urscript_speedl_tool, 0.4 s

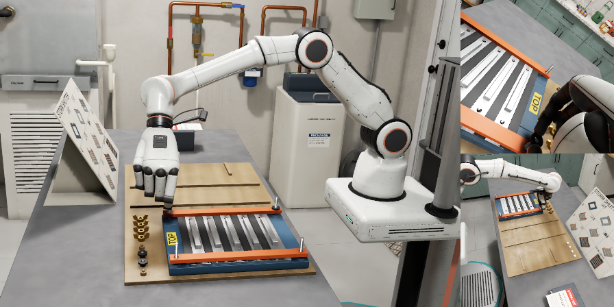R -128 581 1205, 0 100 0, 9 0 -100, 7, tips 24 44 154, 26 82 156, 9 64 90, -14 61 81, -31 59 73. Base. Camera 645, 2 34 94, 100 -5 0

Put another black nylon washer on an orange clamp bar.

speedl(in_tool([0.000, -0.001, 0.008, 0.00, 0.00, 0.00]), a=5)
rq_move(255)
set_thumb([0.000, 0.000, 0.000])
set_index([0.000, 0.000, 0.000])
set_middle([0.000, 0.000, 0.000])
set_ring([0.000, 0.000, 0.000])
set_little([0.000, 0.000, 0.000])
set_base([0.000, 0.000, 0.000])
